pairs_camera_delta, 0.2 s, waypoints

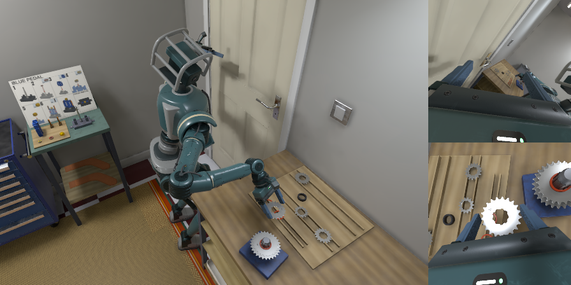R 253 271 1128, 46 86 23, -66 50 -56, 85. L 11 -507 1579, 79 44 -42, -53 17 -83, 110. Base. Camera 1063, -1 -75 -66

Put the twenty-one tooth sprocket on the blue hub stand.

R: position x=-19 y=+19 z=-45 rotation rx=-0.3 ry=+5.4 rz=+5.2 grip=-6 | L: position x=+0 y=+1 z=+1 | base forward=+0 left=-1 turn_left=+0.0
